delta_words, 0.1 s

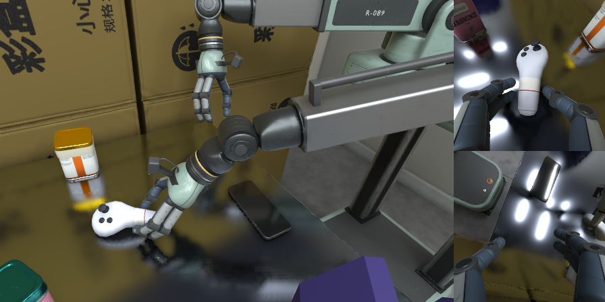R 2 342 619, 15 90 -41, -54 -27 -80, 79, tips 0 -49 146, 12 48 147, -12 48 147. L -123 438 363, -66 75 -9, -17 -3 99, 43, tips 0 30 145, 12 -30 147, -12 -29 147. Camera 466, 5 59 80, 100 -8 0

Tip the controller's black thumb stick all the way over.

R right 0 open 1t500500500i500500500m500500500 L right 1 up 1 open 8t500506500i500495500m500495500
